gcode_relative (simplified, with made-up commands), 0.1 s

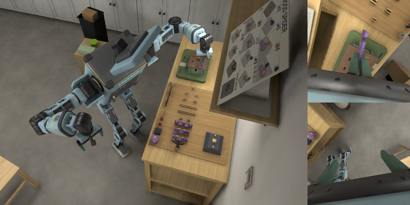R 356 -430 386, 1 1 -100, 0 -100 -1, 110. L 309 563 215, 0 0 -100, -72 -70 0, 6. Base. Camera 1019 -601 1634, -41 38 -83, 69 72 -1

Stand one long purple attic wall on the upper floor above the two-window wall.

T2 G91 G1 X-9.3 Y18.7 Z0.0 A-0.2 B0.1 C-3.6 S0.0
